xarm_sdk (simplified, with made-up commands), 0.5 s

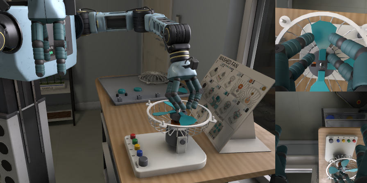R 343 -292 370, 0 0 -100, -57 82 1, 112, tips 19 -66 131, 19 66 131, -19 66 131, -19 -66 131. L 584 -8 194, 25 -32 -91, -80 -60 0, 19, tips 18 17 131, 19 -18 131, -19 -18 131, -19 19 131. Base. Camera 673 -687 483, -32 88 -34, 94 34 1
right.set_servo_cartesian([342.6, -292.4, 370.1, 179.7, 0.0, -145.2])
right.set_gripper_position(850)
right.move_thumb(18.6, -65.9, 131.1)
right.move_index(18.6, 65.7, 131.2)
right.move_middle(-18.6, 65.7, 131.2)
right.move_ring(-18.6, -65.7, 131.2)
left.set_servo_cartesian([583.8, -8.3, 194.3, -179.8, -23.9, -52.9])
left.set_gripper_position(144)
left.move_thumb(18.5, 17.4, 131.2)
left.move_index(18.6, -17.7, 130.9)
left.move_middle(-18.6, -17.7, 131.4)
left.move_ring(-18.6, 18.6, 130.8)
base.move(0.0, 0.0, 0.0)

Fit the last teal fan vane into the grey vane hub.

right.set_servo_cartesian([342.4, -291.3, 370.5, 179.8, -0.1, -145.2])
left.set_servo_cartesian([559.5, 131.5, 206.3, -179.8, -23.5, -31.1])
left.move_thumb(18.5, 17.0, 131.0)
left.move_index(18.6, -17.5, 130.7)
left.move_middle(-18.6, -17.7, 131.0)
left.move_ring(-18.6, 17.6, 130.9)
base.move(0.0, -0.1, 0.0)
